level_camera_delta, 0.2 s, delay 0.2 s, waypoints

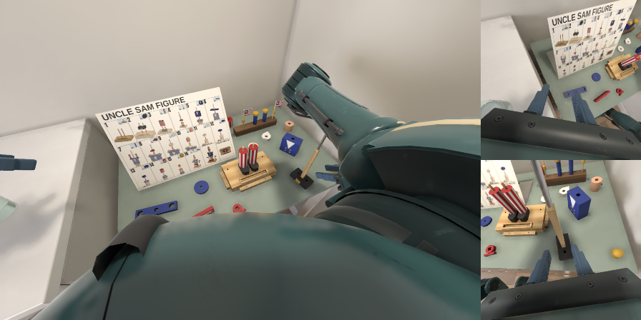R 282 445 303, -41 71 58, 81 -1 59, 40. L -432 242 186, 11 82 56, 98 0 -20, 45. Base. Head -29 52. Camera 575, 0 78 62, 100 0 0

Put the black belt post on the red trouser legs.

R496501507499499500500 L500501500 B500500500
